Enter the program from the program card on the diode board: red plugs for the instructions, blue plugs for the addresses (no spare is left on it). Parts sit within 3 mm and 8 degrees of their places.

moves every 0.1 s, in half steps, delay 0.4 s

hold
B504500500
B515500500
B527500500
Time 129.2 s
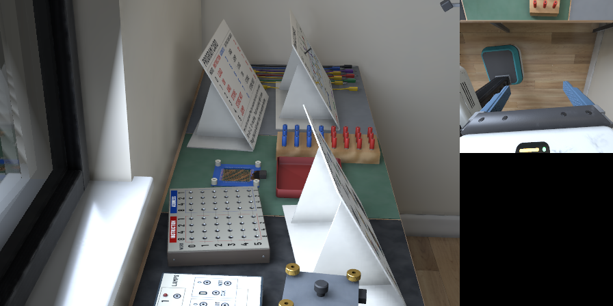C525 R659649697500600499499501600110e668537621

B534500500
B532500500
B522500500
hold
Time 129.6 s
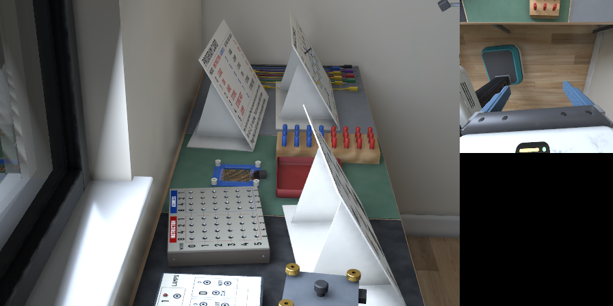C525 R655649697500600499499501600110e665537621

hold
hold
hold
hold
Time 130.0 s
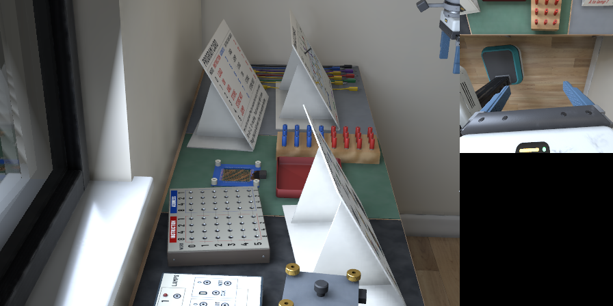C525 R643649697501600499499501600110e653537621

hold
hold
hold
R476510501500502500460
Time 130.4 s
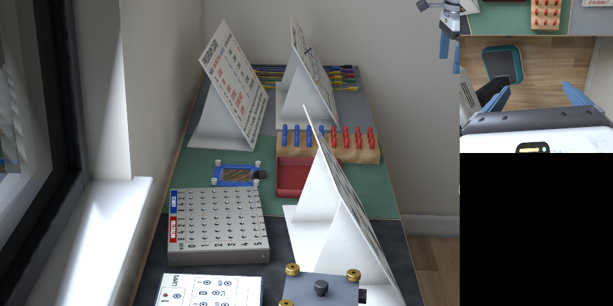C525 R644649697500600499499501600110e653537621

R449522504502502500460
R423534507502504500460
R408538509500504500460
R400542508500504500460
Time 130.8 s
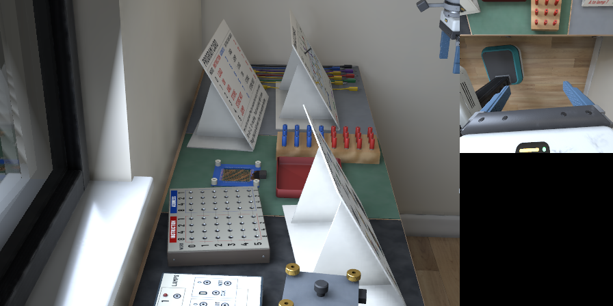C525 R643650697500600499499501600110e652538621

R398544508500504500460
R401544506500506502460
R400542508500506502460
R400542508500504502468
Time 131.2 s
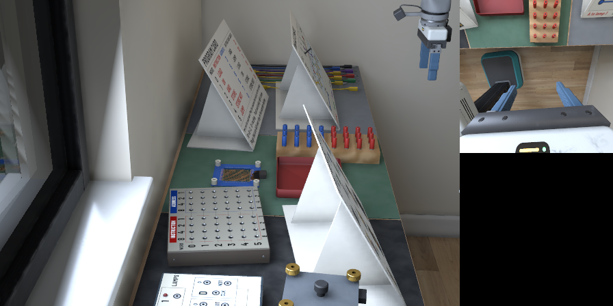C525 R625657699501600500502500600074e645541628

R400544508500504502500
R403546507500504502500
R404548509502504500500
R407554507502504500500
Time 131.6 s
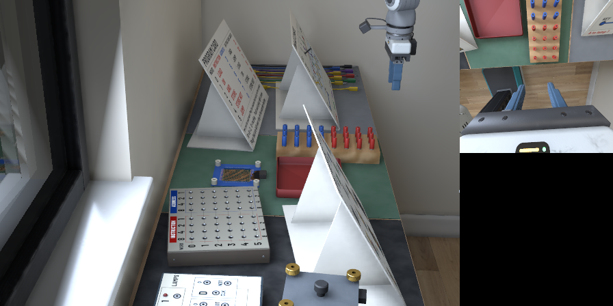C525 R605666700501600500506500600038e635547636

R413558506500504502500
R431556506500504502500
R451552504
R471542503
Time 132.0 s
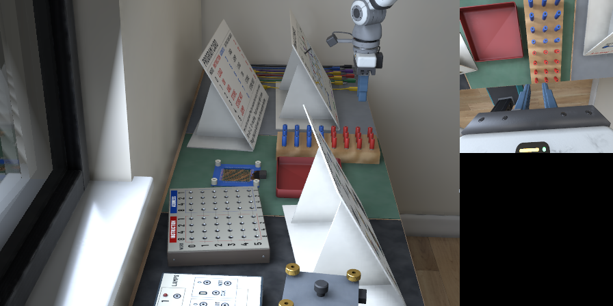C525 R588675702501600500508500600024e625553641

R486532500
R496516502
R500506500500502500500
hold
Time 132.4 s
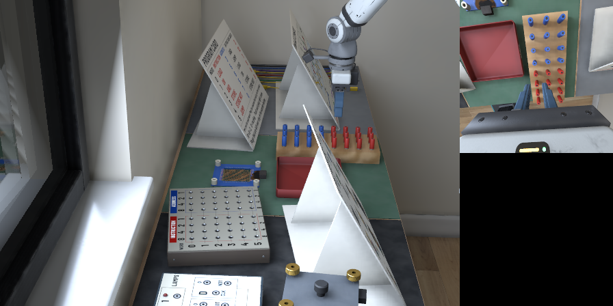C525 R574686703500600500510500599024e615563647

hold
R502546498
R502588498
R502590498
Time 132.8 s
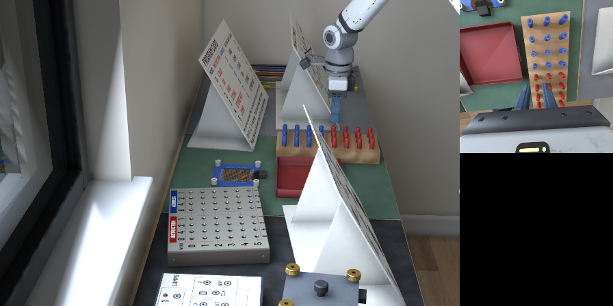C525 R573690703500600500511500599024e613566649

R500552500
R502526498
R500518500
R500512500
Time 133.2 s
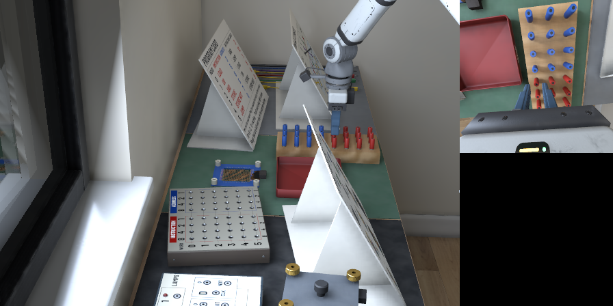C525 R574701703501600500511500599024e610570652

hold
hold
hold
R500500502500500500476
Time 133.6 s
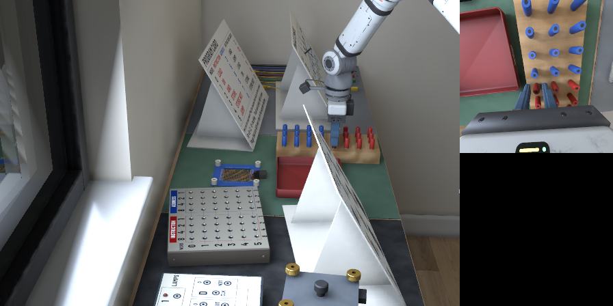C525 R574707703500600500511500599024e608575655

hold
R500500500
hold
hold
hold
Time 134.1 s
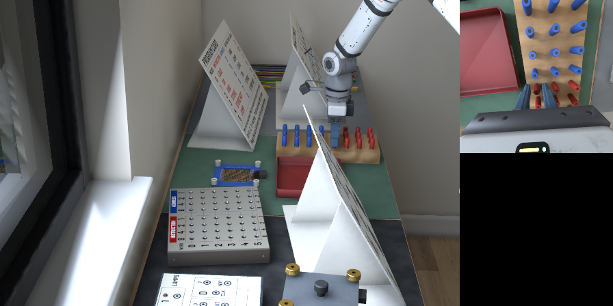C525 R574707703500600500511500599024e608575655

R500494500
R500476500
R500452500
R500428500
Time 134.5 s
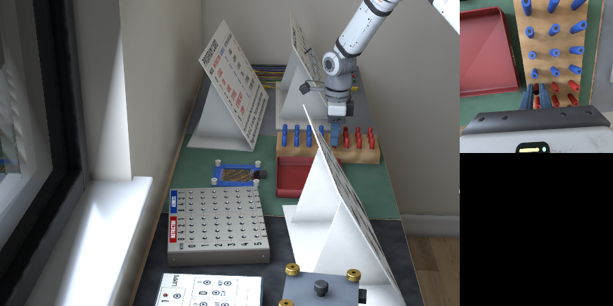C525 R574707703500600500511500599012e608575655

R496414496
R477420475500498500500
R455438452500496500500
R433462434498494500500
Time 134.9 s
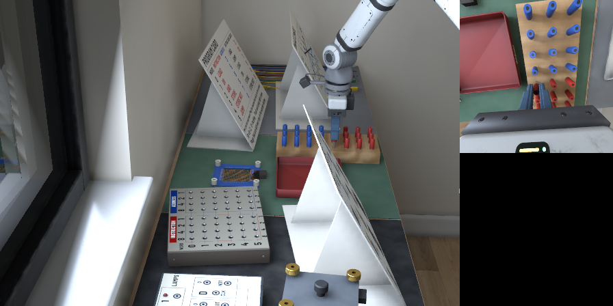C525 R574698703500600500511500599012e611570652

R424480427498492500500
R419490422500492500500
R419494420500494500500
R419496418500494502500
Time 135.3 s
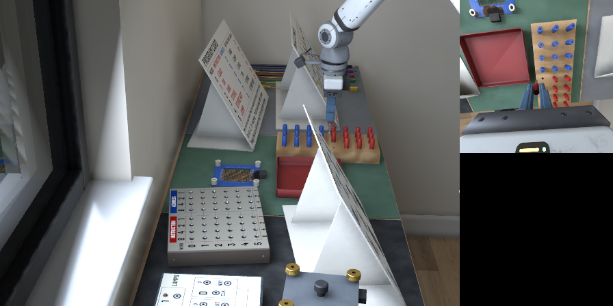C525 R566685695500600500509500600012e610562643

R419498420498494502500
R419498420498494502500
R419498420500494500500
R419496420500494500500
